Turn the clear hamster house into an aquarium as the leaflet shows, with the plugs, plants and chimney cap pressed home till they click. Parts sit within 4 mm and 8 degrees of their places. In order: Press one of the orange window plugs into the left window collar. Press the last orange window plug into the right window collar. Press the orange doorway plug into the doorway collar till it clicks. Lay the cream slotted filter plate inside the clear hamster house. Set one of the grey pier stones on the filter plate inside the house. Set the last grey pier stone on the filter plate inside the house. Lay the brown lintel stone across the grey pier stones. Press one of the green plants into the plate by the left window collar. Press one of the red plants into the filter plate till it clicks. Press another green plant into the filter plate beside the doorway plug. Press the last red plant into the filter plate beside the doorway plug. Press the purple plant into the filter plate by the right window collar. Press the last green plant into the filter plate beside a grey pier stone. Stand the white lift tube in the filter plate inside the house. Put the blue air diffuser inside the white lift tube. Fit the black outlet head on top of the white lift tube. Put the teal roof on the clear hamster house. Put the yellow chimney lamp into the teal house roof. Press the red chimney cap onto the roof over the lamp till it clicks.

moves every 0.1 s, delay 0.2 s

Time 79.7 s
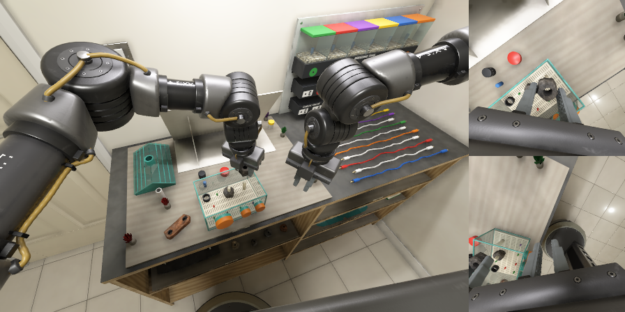C548 R544612325500600500580500441019e600519327 L506623345508598515587500450037e445535318 E491549

hold
L501509500
L501519500
L500530500e505518501
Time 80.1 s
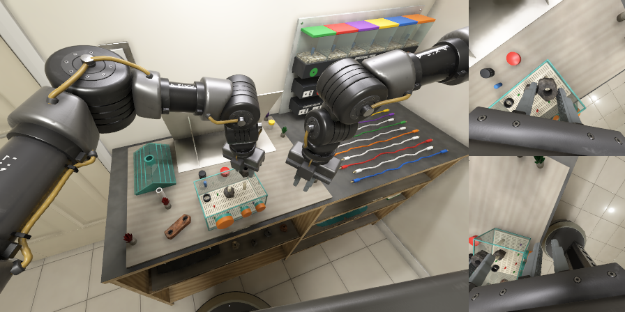C548 R544612325500600500580500440019e600519327 L506623345508598515587500450037e445536319 E491549

L500533500
L500528500
L500520499
L499519500
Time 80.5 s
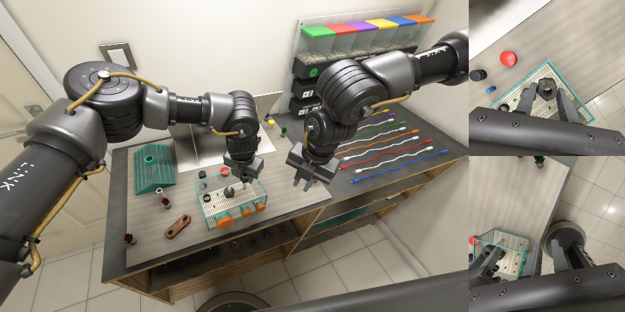C548 R544613325500600500580500440019e600519327 L506635345508599515587500450037e447544319 E491549

L499523500
L500522500
L500517500
L500510500
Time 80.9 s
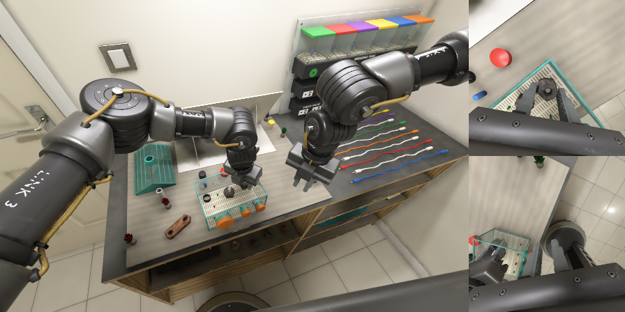C548 R544613325500600500580500440019e600519327 L506644345508598515587500450037e448550319 E491549

L500504499
hold
hold
hold
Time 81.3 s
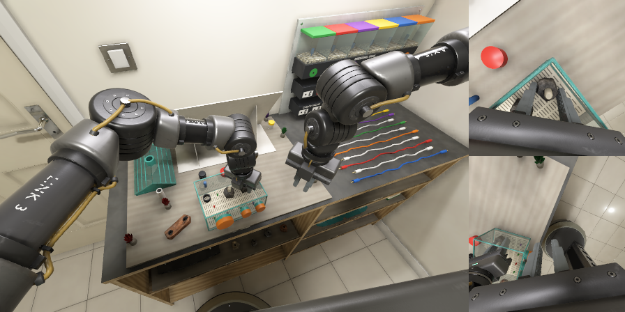C548 R544613325500600500580500441019e600519327 L506648345508598515587500450037e448552319 E491549

L500500500500500500510
L500500500500500500505
hold
hold
L500492499
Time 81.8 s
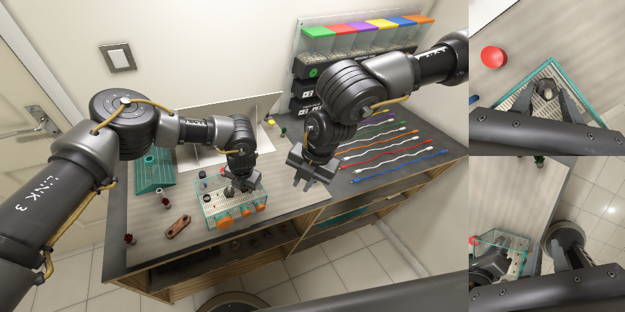C548 R544613325500600500580500440019e600519327 L506648345508598515587500450042e448552318 E491549

L500477499
L495460497500501500500
L486448492499502501500
L473448483498503502500
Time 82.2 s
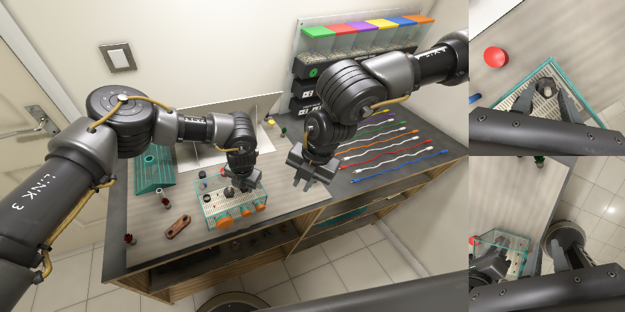C548 R544613325500600500580500440019e600519327 L506640345508598515587500450042e446546319 E491549

L461458474497505503500
L450471468496507503500e454470497
L445482465495508503500
L442492464495508504500
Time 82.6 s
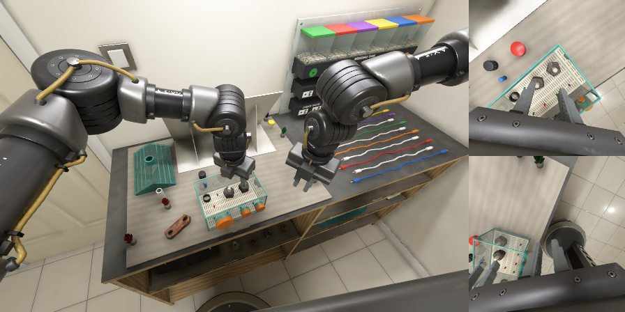C548 R544613325500600500580500440019e600519327 L495624338507599513584501446042e431532319 E491549

L442500463495507504500
L442510463494507504500
L445520464494507503500
L452532469495507503500
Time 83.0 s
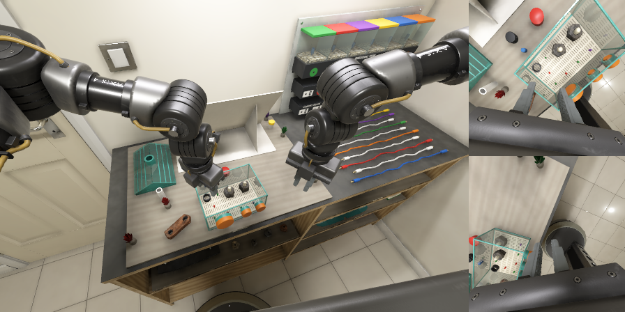C548 R544612325500600500580500440019e600519327 L472620324503600507578502437042e411529316 E491549

L462545475496505502500
L476548484498503502500
L488541492499502501500e495531500
L496526498
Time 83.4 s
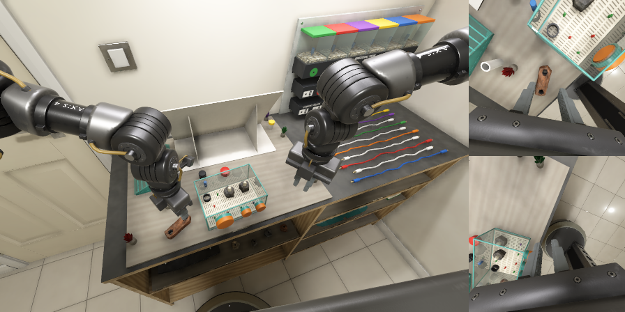C548 R544612325500600500580500440019e600519327 L455634312500600501572500431042e400541314 E491549

L499512499
hold
hold
L500500500
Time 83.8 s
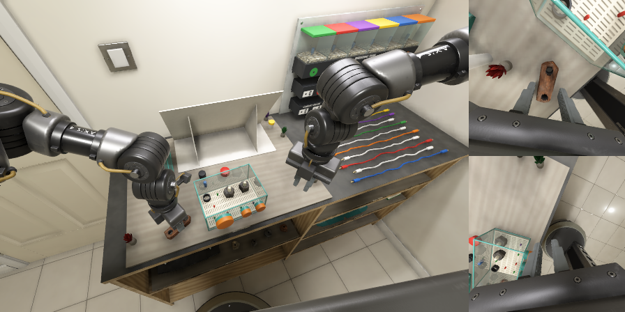C548 R544612325500600500580500440019e600519327 L453643311500600500571500430042e399546314 E491549

L500501500500500500510
L501506501
L501512501
L500517501
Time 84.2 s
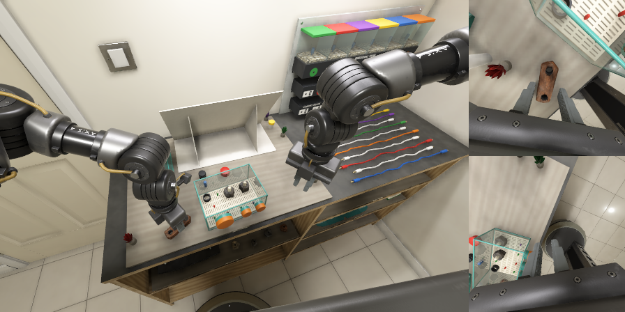C548 R544612325500600500580500440019e600519327 L453645311500600500571500430050e399547314 E491549

L499518501
L500512500
hold
hold
